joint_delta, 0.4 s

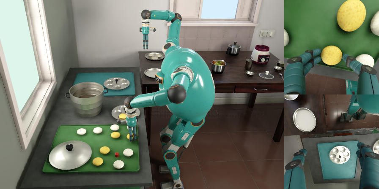R joints 75 134 -26 127 -42 99 122, 245 -365 331, 0 0 -100, 0 100 0, 126, tips 0 -75 146, 12 74 147, -12 74 147. L joints 84 103 -88 122 -89 64 -41, 365 404 27, -1 0 -100, 18 -98 -1, 53, tips 0 35 145, 12 -35 146, -12 -35 146. Torso joints 443. Base. Camera 375 1651 1046, -5 -86 -51, -100 5 2

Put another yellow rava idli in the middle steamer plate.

R500500500500500500500500 L504503504504503506502480t500494499i500505500m500505500 B500500500
